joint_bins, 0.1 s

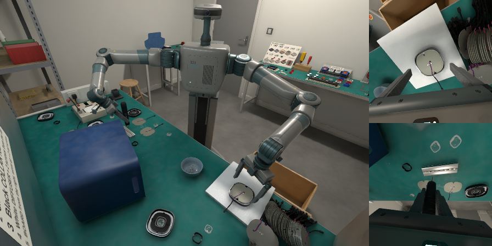R joints 95 85 -118 107 -64 81 63, 345 -460 133, -37 42 -83, -75 -66 0, 33. L joints 77 49 -92 85 90 -71 -14, 655 329 87, 1 -17 -99, 76 65 -10, 128. Torso joints 726. Base. Camera 1245 160 825, -80 -19 -57, -24 97 2

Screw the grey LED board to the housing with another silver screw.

128 128 128 128 128 128 127 48 125 128 133 118 139 125 92 255 128 128 128 128
